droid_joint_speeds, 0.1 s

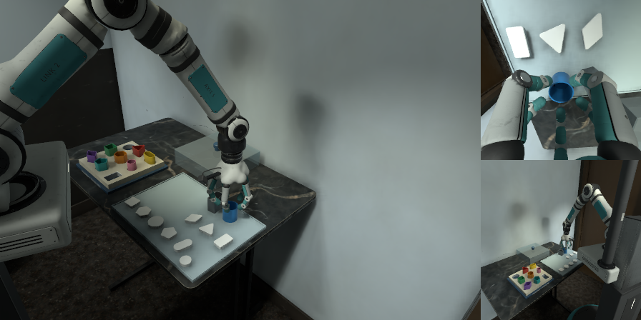R joints -8 41 105 0 34 -43, 578 73 826, 0 0 -100, 63 78 0, 55, tips 0 -36 146, 34 -11 147, 21 29 147, -21 29 147, -34 -11 146. Torso joints 681. Base. Camera 255 -662 1455, 37 77 -51, 91 -41 4

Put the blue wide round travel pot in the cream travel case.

[0.01, 0.12, -0.01, 0.00, -0.11, -0.01, 0.67, 0.000, 0.011, 0.000, -0.017, 0.010, 0.001, -0.010, -0.025, 0.000, 0.000, 0.000, 0.000, 0.011, 0.010, 0.000, 0.000, 0.000, 0.000, 0.00]
